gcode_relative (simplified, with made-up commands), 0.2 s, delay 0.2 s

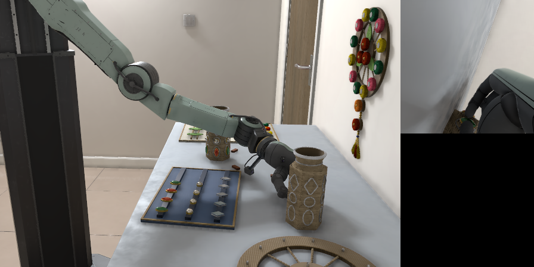R 706 434 31, 75 -56 -35, 59 81 -4, 2, tips 22 41 129, 24 69 132, 8 54 75, -14 51 67. Camera 1261 -188 431, -82 50 -29, 52 85 1

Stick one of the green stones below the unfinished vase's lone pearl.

G91 G1 X3.4 Y-2.4 Z0.0 A0.0 B0.0 C0.0 S0.5
